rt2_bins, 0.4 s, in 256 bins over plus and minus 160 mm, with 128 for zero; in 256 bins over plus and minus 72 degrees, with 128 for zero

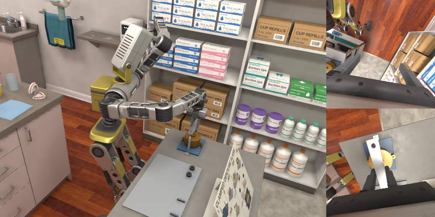R 490 4 151, 0 0 -100, 98 -18 0, 26. L 131 465 402, 0 0 -100, 0 100 0, 110. Base. Camera 540 -1333 1052, -16 84 -52, 97 22 7

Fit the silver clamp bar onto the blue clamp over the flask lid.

0 128 128 118 128 128 128 222 128 128 128 128 128 128 0 128 128 128
